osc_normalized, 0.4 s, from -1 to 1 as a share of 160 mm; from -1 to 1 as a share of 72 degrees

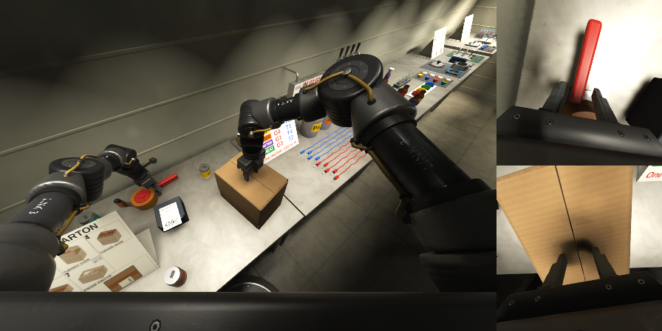R 545 -12 231, 0 0 -100, 74 -67 0, 49. L 610 486 41, 14 -16 -98, -74 -67 0, 50. Base. Head 0 50. Camera 126 0 785, 64 0 -77, 0 -100 0

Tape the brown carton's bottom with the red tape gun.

[0.000, 0.000, 0.000, 0.000, 0.000, 0.000, 0.13, 0.019, -0.020, -0.123, 0.003, -0.004, 0.000, 0.97, 0.000, 0.000, 0.000, 0.000, 0.000]
